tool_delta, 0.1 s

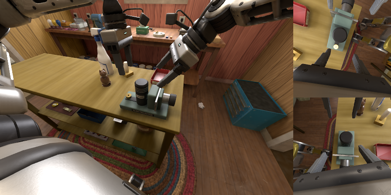R 50 189 311, -58 81 10, 6 -8 100, 100. L -77 178 343, 10 99 -10, -24 -7 -97, 69. Base. Head 27 45. Camera 1297, 0 71 71, 100 0 0

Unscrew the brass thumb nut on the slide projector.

R497508534494507515500 L493494517498501518500 B500500500 E500499
